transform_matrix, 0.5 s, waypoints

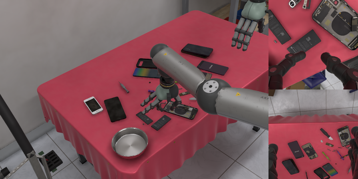R 546 -123 353, 0 0 -100, 0 100 0, 126, tips 0 -75 145, 23 74 147, 0 74 147, -23 74 147. L 709 177 83, 10 -4 -99, -62 -78 -3, 26, tips 0 23 145, 23 -102 129, 0 -21 147, -23 -102 129. Camera 99 784 923, 62 -45 -64, -66 -75 -11
right matrix: -1.000 0.001 -0.002 0.546 0.001 1.000 -0.001 -0.123 0.002 -0.001 -1.000 0.353; gripper: 0.126; thumb: 0.000 -0.075 0.145; index: 0.023 0.074 0.147; middle: 0.000 0.074 0.147; ring: -0.023 0.074 0.147
left matrix: 0.776 -0.624 0.095 0.709 -0.623 -0.781 -0.040 0.177 0.099 -0.029 -0.995 0.083; gripper: 0.026; thumb: 0.000 0.023 0.145; index: 0.023 -0.102 0.129; middle: 0.000 -0.021 0.147; ring: -0.023 -0.102 0.129

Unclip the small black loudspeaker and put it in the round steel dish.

right matrix: -1.000 0.001 -0.002 0.546 0.001 1.000 -0.002 -0.123 0.002 -0.002 -1.000 0.353
left matrix: 0.842 -0.538 0.035 0.702 -0.538 -0.843 -0.024 0.108 0.042 0.001 -0.999 0.070; gripper: 0.009; thumb: 0.000 0.014 0.145; index: 0.023 -0.103 0.129; middle: 0.000 -0.012 0.147; ring: -0.023 -0.103 0.129
